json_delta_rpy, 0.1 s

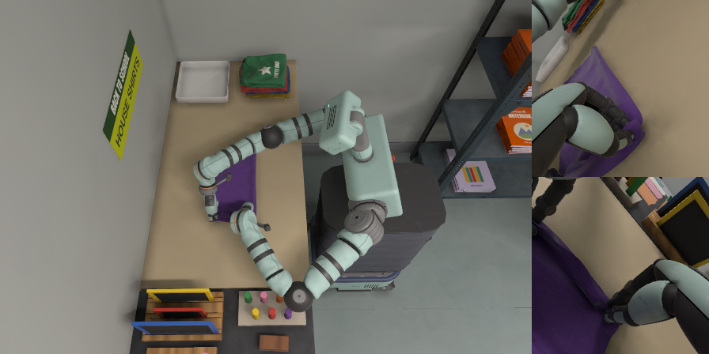R 645 110 814, -1 0 -100, -3 100 0, 0, tips 12 31 106, 17 43 106, 3 43 106. L 515 117 812, 0 0 -100, -3 100 0, 0, tips 13 -35 102, 17 -47 104, 4 -48 104. Base. Camera 439 732 2129, 1 -52 -86, -100 1 -1

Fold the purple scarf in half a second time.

{"left": {"middle": {"middle_x": -0.2, "middle_y": 1.0, "middle_z": 0.3}}}
